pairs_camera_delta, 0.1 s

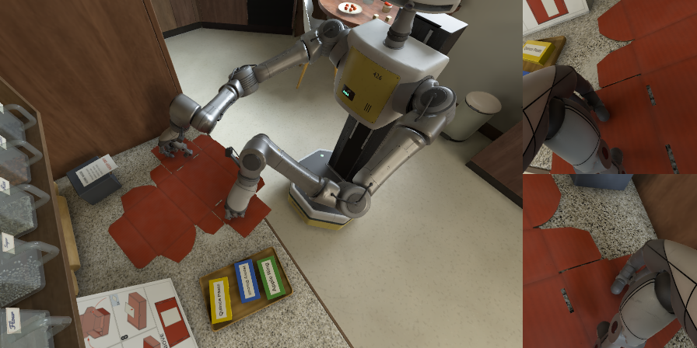R -316 -67 903, 16 60 79, -98 1 19, 24, tips 15 23 122, 17 78 122, 7 47 81, -11 44 71. L -80 107 798, 1 35 94, 45 -84 31, 23, tips 15 -22 122, 18 -75 121, 6 -47 80, -11 -43 71. Base. Camera 1647, 0 -52 -85

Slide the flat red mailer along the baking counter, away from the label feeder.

R: position x=+33 y=-9 z=+13 rotation rx=+0.4 ry=+1.2 rz=-0.9 grip=+1 thumb thumb_x=+0 thumb_y=+0 thumb_z=+0 index index_x=-1 index_y=+3 index_z=+4 middle middle_x=+0 middle_y=+0 middle_z=+0 ring ring_x=+0 ring_y=+0 ring_z=+0 | L: position x=+11 y=+9 z=+2 rotation rx=+0.5 ry=+0.6 rz=-0.4 grip=+4 thumb thumb_x=+1 thumb_y=+0 thumb_z=+0 index index_x=-2 index_y=-8 index_z=+4 middle middle_x=+0 middle_y=+0 middle_z=+0 ring ring_x=+0 ring_y=-1 ring_z=+0
